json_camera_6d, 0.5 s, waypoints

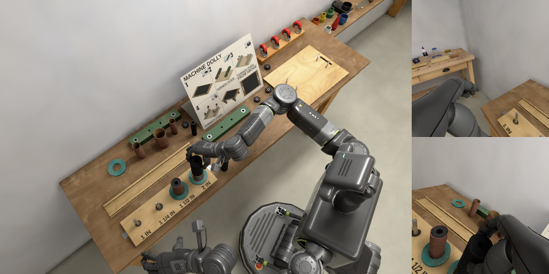R -39 102 1100, -27 58 77, -81 -57 15, 44, tips 16 15 125, 24 75 125, 6 75 125, -10 43 56, -22 42 51. L -131 334 831, -36 0 93, 88 -32 34, 96, tips 15 12 123, 21 -106 124, 4 -106 125, -13 -107 122, -28 -104 102. Base. Camera 1200, -3 -46 -89
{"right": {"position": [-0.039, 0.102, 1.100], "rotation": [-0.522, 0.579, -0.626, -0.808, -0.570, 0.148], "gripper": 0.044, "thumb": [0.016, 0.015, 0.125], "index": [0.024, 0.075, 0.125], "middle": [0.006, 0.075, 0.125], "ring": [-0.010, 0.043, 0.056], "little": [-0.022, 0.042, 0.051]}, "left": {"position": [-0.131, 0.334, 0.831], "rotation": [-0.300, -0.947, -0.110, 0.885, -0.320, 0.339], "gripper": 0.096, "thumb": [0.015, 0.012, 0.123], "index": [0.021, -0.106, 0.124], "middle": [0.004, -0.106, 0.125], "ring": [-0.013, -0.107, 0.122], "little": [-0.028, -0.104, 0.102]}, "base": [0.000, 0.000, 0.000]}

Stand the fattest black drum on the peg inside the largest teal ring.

{"right": {"position": [-0.038, 0.126, 1.147], "rotation": [-0.523, 0.578, -0.626, -0.808, -0.570, 0.148], "gripper": 0.029, "thumb": [0.016, 0.031, 0.122], "index": [0.023, 0.067, 0.124], "middle": [0.006, 0.067, 0.124], "ring": [-0.010, 0.043, 0.056], "little": [-0.021, 0.042, 0.051]}, "left": {"position": [-0.130, 0.334, 0.831], "rotation": [-0.300, -0.948, -0.110, 0.885, -0.319, 0.339], "gripper": 0.096, "thumb": [0.015, 0.012, 0.123], "index": [0.021, -0.106, 0.124], "middle": [0.004, -0.106, 0.125], "ring": [-0.013, -0.107, 0.122], "little": [-0.028, -0.104, 0.102]}, "base": [0.000, 0.000, 0.000]}
